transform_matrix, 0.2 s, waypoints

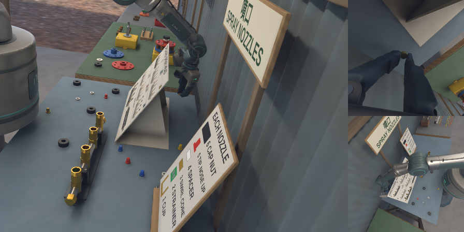R 757 183 880, 0 27 -96, -28 92 26, 14. Base. Camera 317 -1025 1460, 29 83 -48, 96 -24 16
matrix: -0.959 -0.283 -0.004 0.757 -0.273 0.923 0.273 0.183 -0.074 0.262 -0.962 0.880; gripper: 0.014
base: 0.000 0.000 0.000

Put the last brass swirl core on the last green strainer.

matrix: -0.959 -0.283 -0.008 0.757 -0.274 0.922 0.273 0.182 -0.070 0.264 -0.962 0.921; gripper: 0.009
